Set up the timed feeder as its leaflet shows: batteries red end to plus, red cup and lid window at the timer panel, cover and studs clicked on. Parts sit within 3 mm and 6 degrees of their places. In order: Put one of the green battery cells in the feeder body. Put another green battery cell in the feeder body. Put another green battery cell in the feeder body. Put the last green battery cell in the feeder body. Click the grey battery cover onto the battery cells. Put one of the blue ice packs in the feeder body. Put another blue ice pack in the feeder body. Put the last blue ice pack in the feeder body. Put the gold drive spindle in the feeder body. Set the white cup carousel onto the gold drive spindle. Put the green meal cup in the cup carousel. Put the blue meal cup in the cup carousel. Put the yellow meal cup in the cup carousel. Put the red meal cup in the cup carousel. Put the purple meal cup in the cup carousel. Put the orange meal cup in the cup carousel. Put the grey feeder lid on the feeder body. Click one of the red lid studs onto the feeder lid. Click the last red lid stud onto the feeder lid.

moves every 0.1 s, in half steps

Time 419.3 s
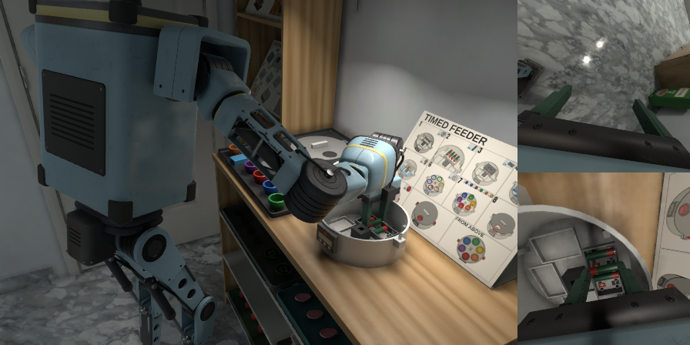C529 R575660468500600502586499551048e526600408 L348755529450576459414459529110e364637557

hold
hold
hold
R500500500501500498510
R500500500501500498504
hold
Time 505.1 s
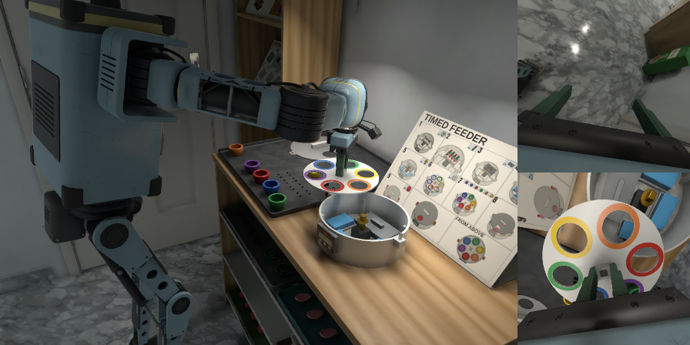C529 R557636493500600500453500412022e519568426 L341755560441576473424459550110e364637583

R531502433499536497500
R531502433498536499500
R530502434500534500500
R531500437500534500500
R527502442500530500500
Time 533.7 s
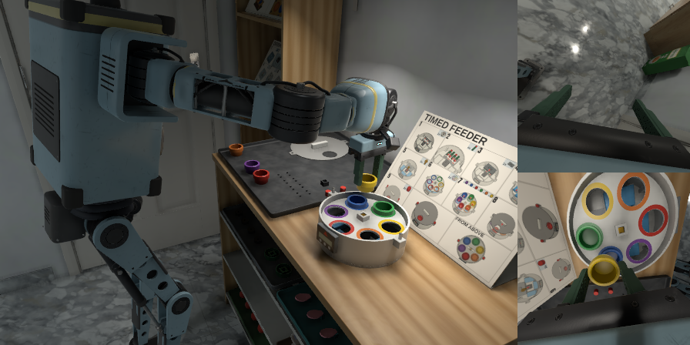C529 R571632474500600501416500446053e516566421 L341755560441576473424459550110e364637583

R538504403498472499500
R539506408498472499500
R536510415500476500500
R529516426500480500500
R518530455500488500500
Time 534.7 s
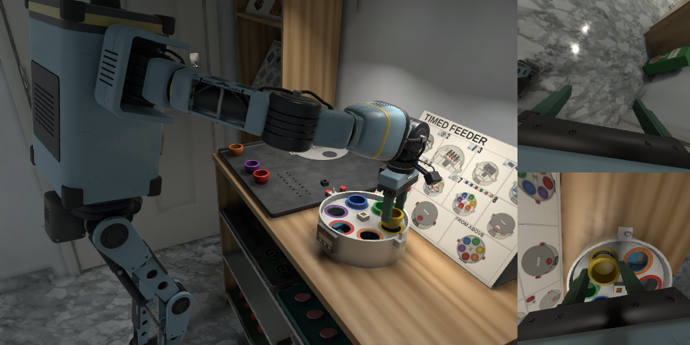C529 R581643451500600500430500428053e514568416 L341755560441576473424459550110e364637583

R500502500
hold
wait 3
R501502498502500501500
R503504497
R503506497
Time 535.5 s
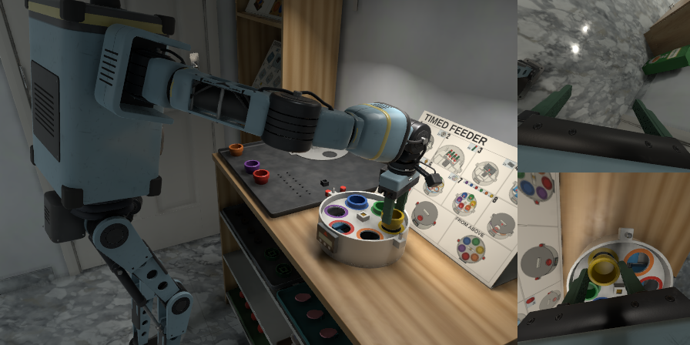C529 R581643451500600501430500428053e514568416 L341755560441576473424459550110e364637583

R503508499500498500500
R500510500
R500514500
R500516500
R500518500e502498505
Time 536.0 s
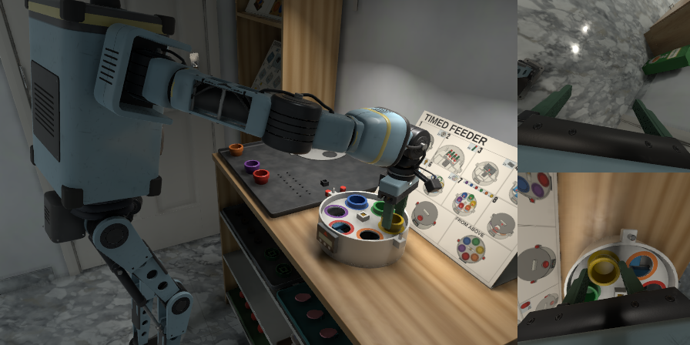C529 R581647451499600501431500428053e514570417 L341755560441576473424459550110e364637583

R500516500
R500512500
R500510500
hold
R500502500
R500502500500500500500
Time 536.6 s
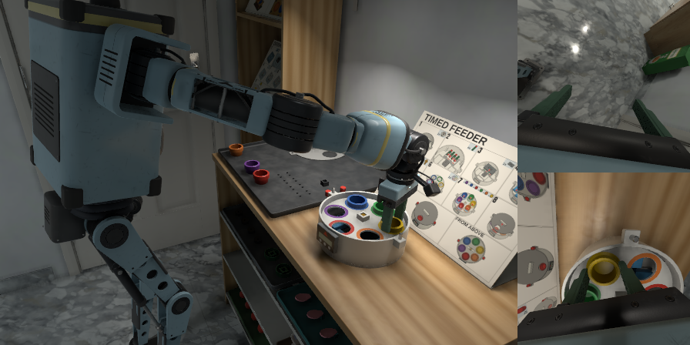C529 R581649451500600501431500428053e515570418 L341755560441576473424459550110e364637583

R500502500500500500510
R500502500500500500506
hold
hold
R500496500
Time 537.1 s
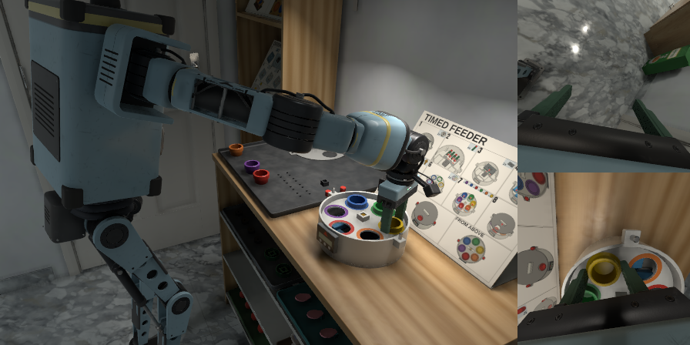C529 R581650451500600501431500428059e515570418 L341755560441576473424459550110e364637583

R500482500
R497462501
R489440513500506500500
R476428527500514500500
R455444549500524500500
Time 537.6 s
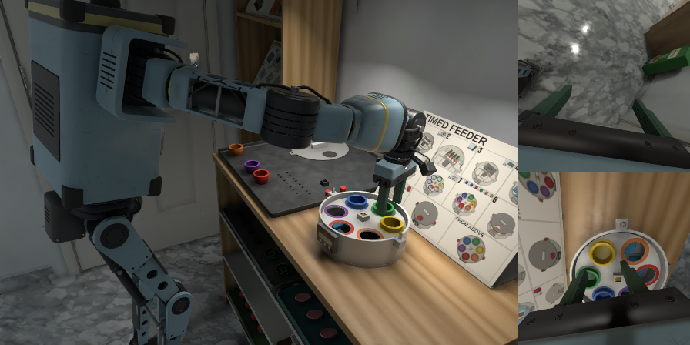C529 R577636455501600501426501433059e513566414 L341755561441576473424459550110e364637583

R437470568500532500503
R429490575499536502500
R429500577499536502500
R429504577500536500500
R429506577500538500500
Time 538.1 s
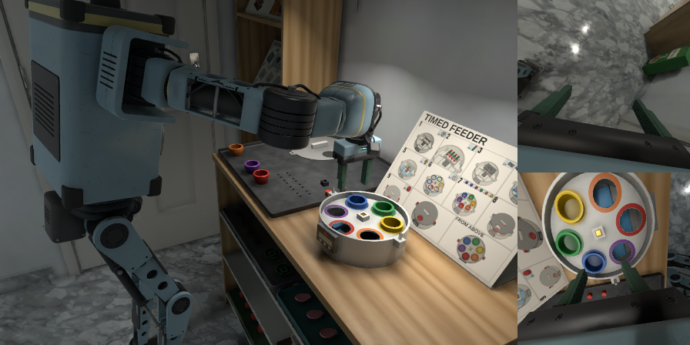C529 R558634475501600500408501461062e512565412 L341755560441576473424459550110e364637583

R429506577500538500500e513502520
R428506579500538500500
R428504579500538500500
R426506578501536503503
R427506576502536501500
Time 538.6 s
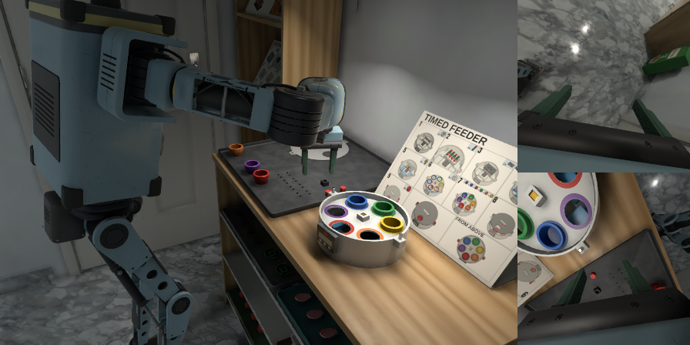C529 R537635495501600500400501495065e516567420 L341755561441576473424459550110e364637584

R429506577500538500500
R429504577500538500500e523514561
R427506576500538500500e521514566
R429504577500538500500e519518572
R426508578499538502503e517522578
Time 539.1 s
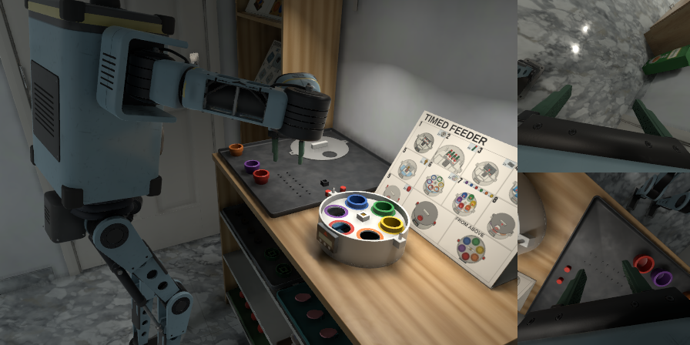C529 R517636516501600500405501530065e522572437 L341755560441576473424459550110e364637583

R427512576500536500500
R430518574500534500500
R439530562500530500500
R453540548500526500500
R468546532500518500500
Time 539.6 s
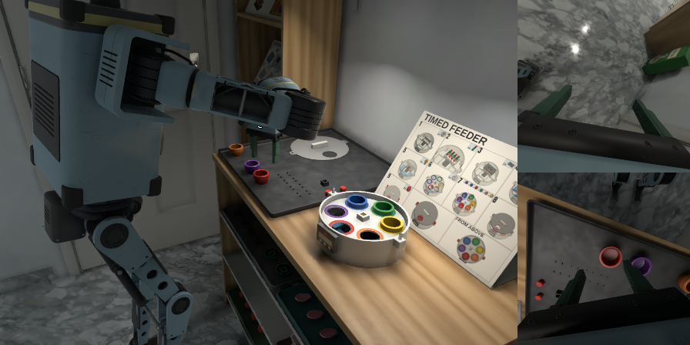C529 R501644533500600499417501556068e523580457 L341755560441576473424459550110e364637583

R482546519502508501500
R493534508503504499500
R497522501
R500512500500500500500
R500506500
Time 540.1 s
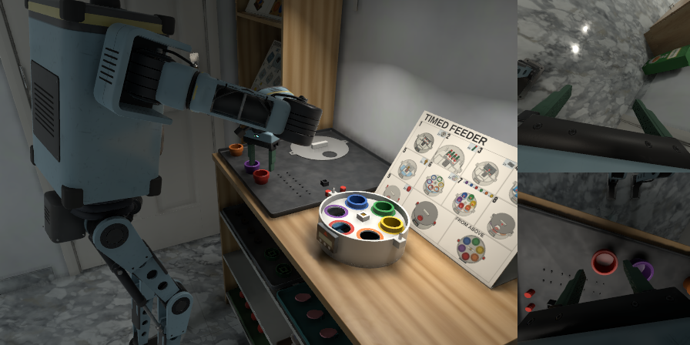C529 R500651534500600500419500558068e521585460 L341755560441576473424459550110e364637583

hold
hold
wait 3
R498512499
R496524499
R496530499e498508506
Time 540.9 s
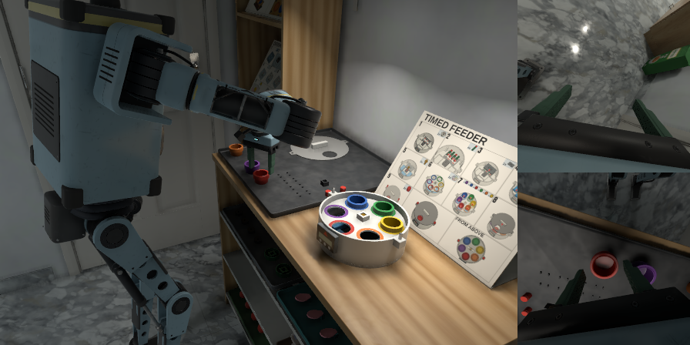C529 R499654534500600500419500558068e521587460 L341755560441576473424459550110e364637583

R498528499
R500522500
R500516500
hold
hold
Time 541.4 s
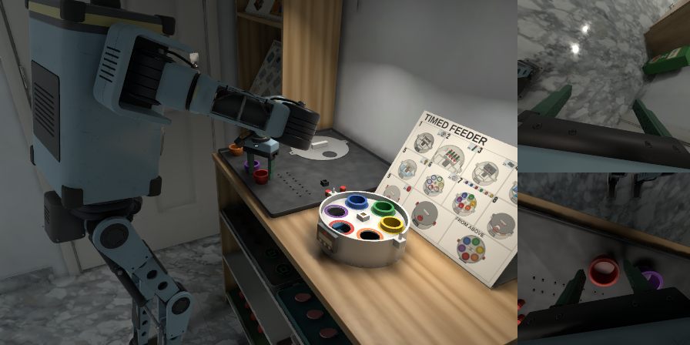C529 R499659534500600500419500558068e520588461 L341755560441576473424459550110e364637583

hold
R500500500500500500480
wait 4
R500500500500500500494
hold
hold
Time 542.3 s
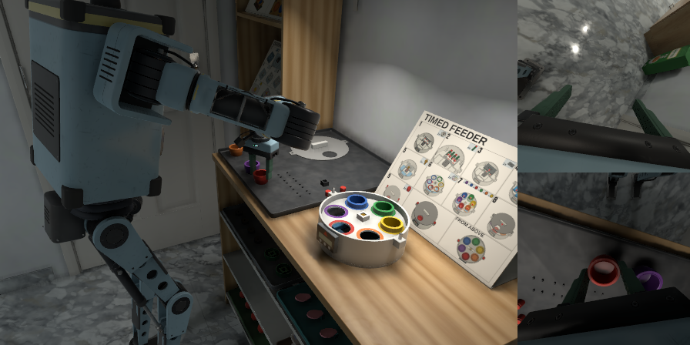C529 R499659534500600500419500558052e520588461 L341755560441576473424459550110e364637583

R500482500
R502458501
R503432497
R506414490
R517406474499504502500
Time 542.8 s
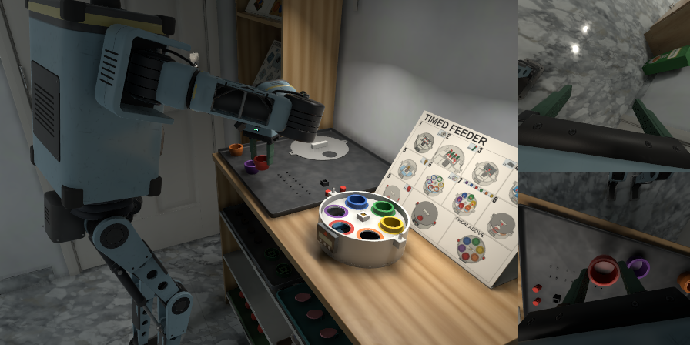C529 R500643532501600500419500558052e522583459 L341755560441576473424459550110e364637583

R528414457499508502500e511448451
R538436436500510500500
R549462420500512500500
R555484410498512499500
R556498408498512499500
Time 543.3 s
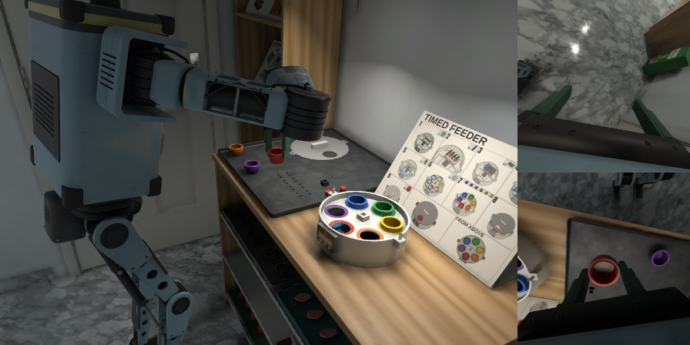C529 R512631512501600500425500566052e522572438 L341755560441576473424459550110e364637583

R556504406500514500500
R554504407500514500500
R554502407500512500500
R556502406498512499500
R556502406498514499500
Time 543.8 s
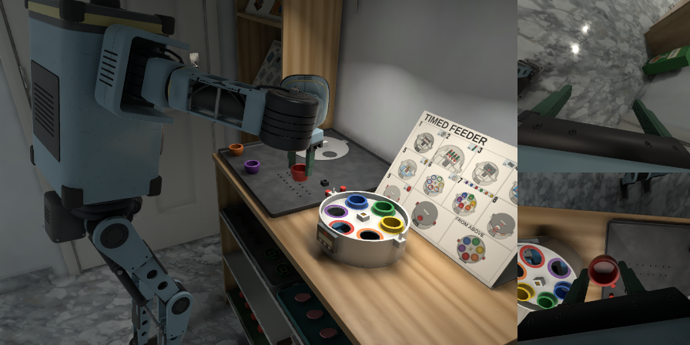C529 R528632487500600500434500575052e513567414 L341755560441576473424459550110e364637583

R556502408500514500500
R554502407500514500500
R554502407498512499500
R553504409499512497500
R552506411501512498500
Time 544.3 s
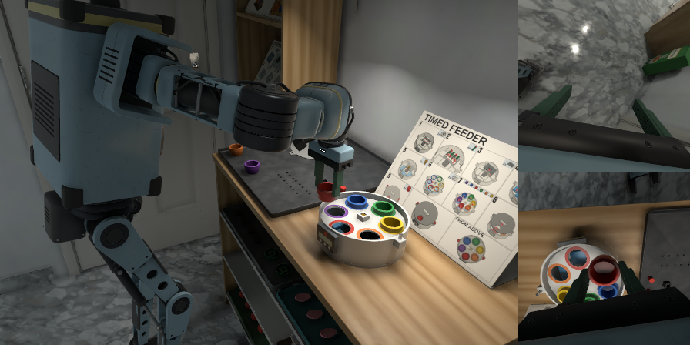C529 R543633463500600500444500583052e502560400 L341755560441576473424459550110e364637583

R549510418500512500500
R540518432500510500500
R525532458498506499500
R508540484
R501536496
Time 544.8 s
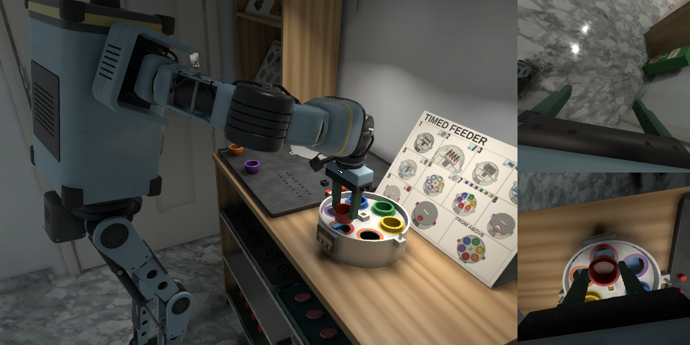C529 R550641451500600500449500586052e500559398 L341755560441576473424459550110e364637583

R500524500
R500512500
hold
R500500500
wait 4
R494502500502500501500
R490504498503498499500
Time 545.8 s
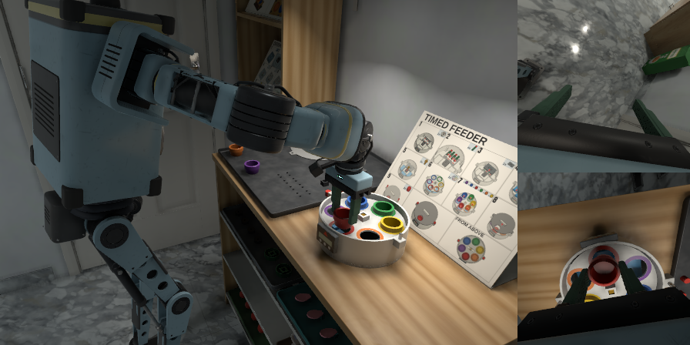C529 R550643451500600500449500586052e500560398 L341755560441576473424459550110e364637583

R493506497
R498508499
R499512502
R500514500
R500516500
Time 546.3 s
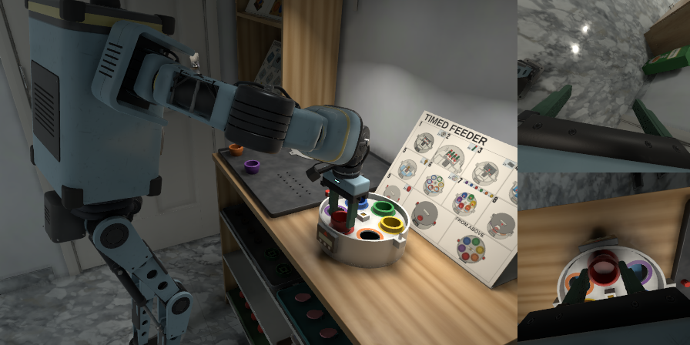C529 R549646450501600501448500586052e500560398 L341755560441576473424459550110e364637583

R500518500
R500518500
R500516500
R500510500
hold
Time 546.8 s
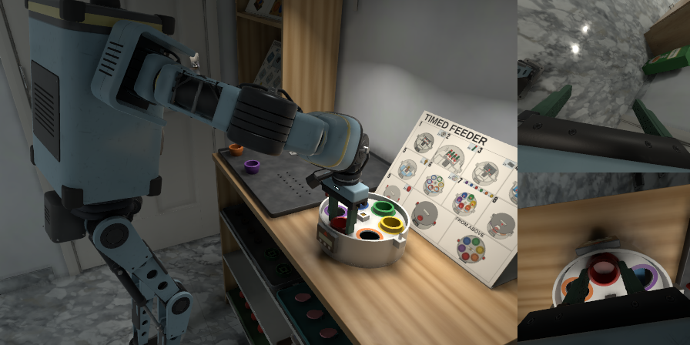C529 R549650450501600501448500586052e501561399 L341755560441576473424459550110e364637583

hold
R500500500500500500510
R500500500500500500506
hold
hold
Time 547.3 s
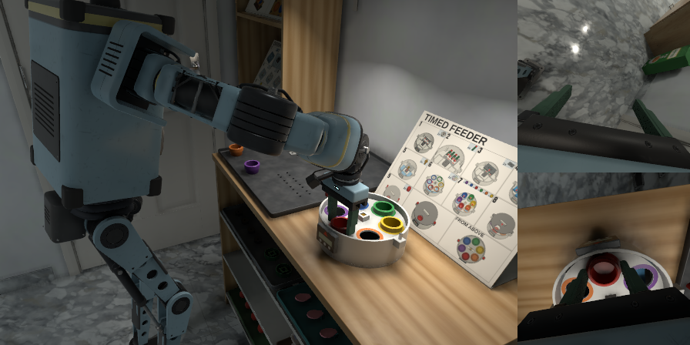C529 R549650450501600501448500586058e501561399 L341755560441576473424459550110e364637583

R500490500
R499472502
R493452512500494500500
R484434530500488500500
R472436554499480502500
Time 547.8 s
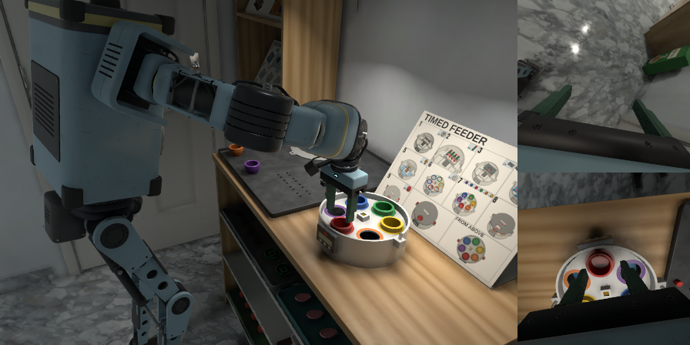C529 R547640453501600501445500583058e499559397 L341755560441576473424459550110e364637583

R462454575499470502500
R457478588501464503503
R453496591501464503500
R451504592500464500500e540518546
R451506592500464500500e541518553
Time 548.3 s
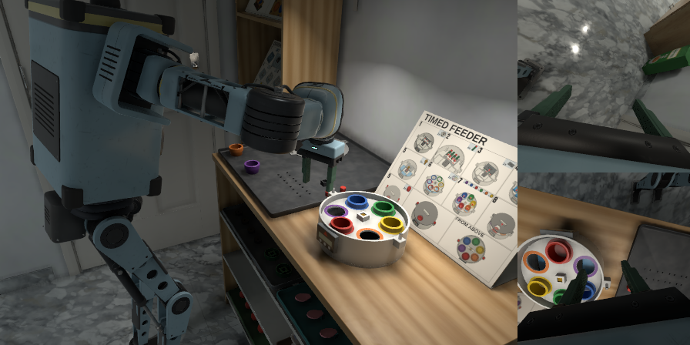C529 R535634475500600501422500562061e506563405 L341755560441576473424459550110e364637583

R452502595500462500500
R450506594499462502500
R453506593500464500500
R451506592502464501500
R451506590502464501503
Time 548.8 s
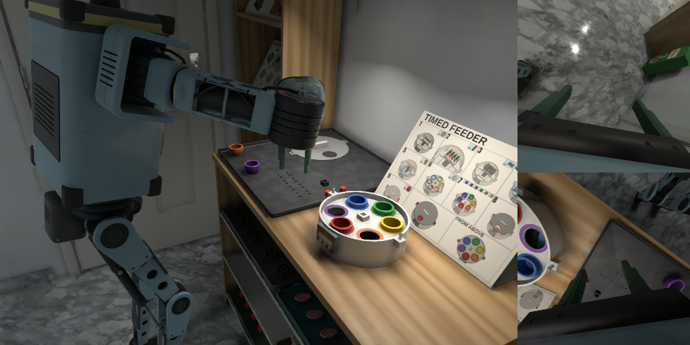C529 R522635501500600501405500531061e517570423 L341755560441576473424459550110e364637583

R451506592499462502500e533520590
R451506592499462502500e527516595
R451504592500464500500e520518596
R451504592500464500500e513516598
R451506590502464501500
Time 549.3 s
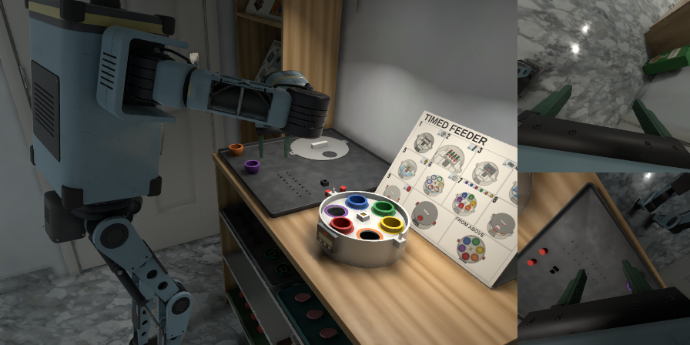C529 R508636525500600500400500496064e524575449 L341755560441576473424459550110e364637583

R453506593502464501503
R452514589500464500500
R455524581500466500500
R462536569502472501500
R473544552502480501500
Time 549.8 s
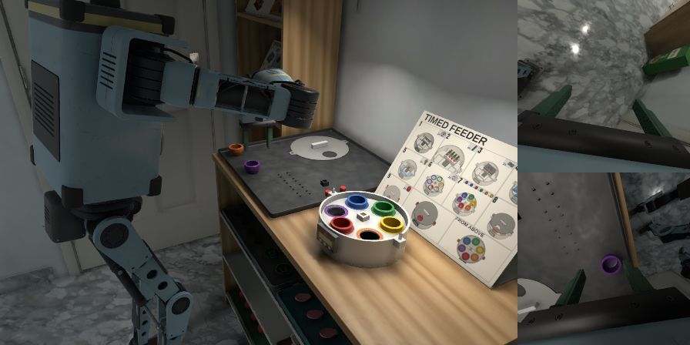C529 R495642548500600500406500465067e521581475 L341755560441576473424459550110e364637583

R484546530500488500500
R492540514501494498500e493514519
R496528505e498508506
R500516500e498506499
R500508500e499502497
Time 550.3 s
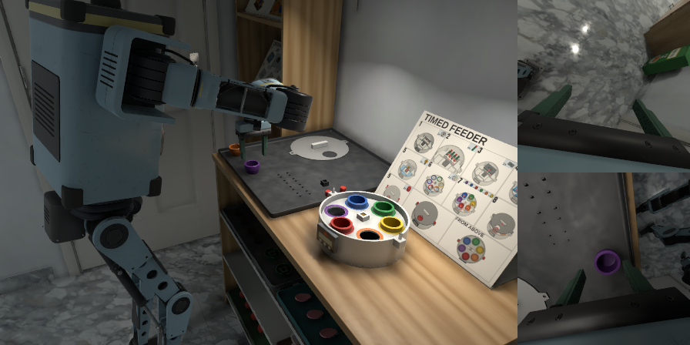C529 R493650553500600500409500459067e519585480 L341755561441576473424459550110e364637583

R500504500
hold
hold
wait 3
R496510499
R491522496
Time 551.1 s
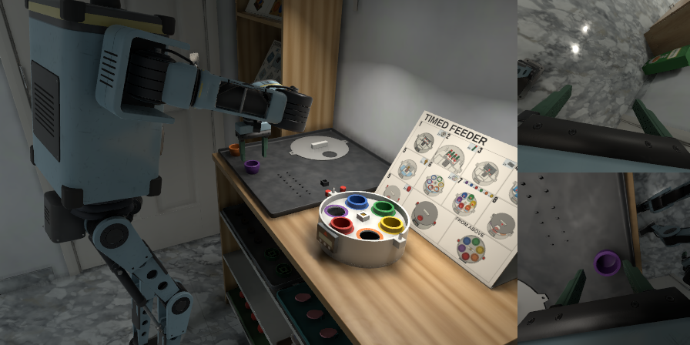C529 R492652552500600500409500459067e519585480 L341755560441576473424459550110e364637583

R491530494
R495528496500498500500
R498524499
R499516502
R500508500
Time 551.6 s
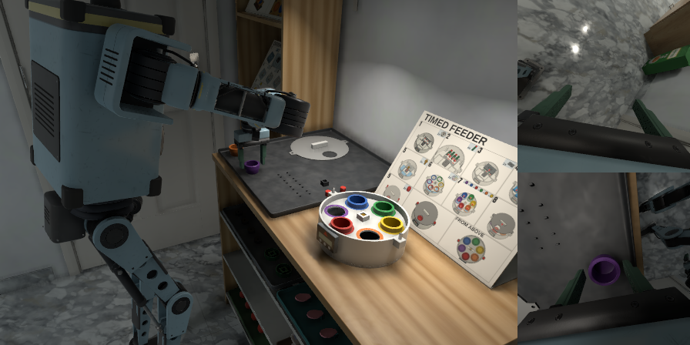C529 R491659552500600500409500459067e517589480 L341755560441576473424459550110e364637583

hold
R500500500
R500500500500500500480
hold
hold
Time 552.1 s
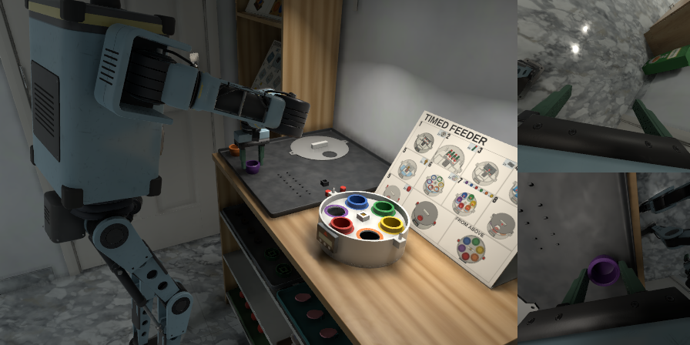C529 R491659552500600500409500459053e517589480 L341755560441576473424459550110e364637583

hold
hold
R500500500500500500494
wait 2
R500482500
R500460500
R503436499
R507420492499498502500
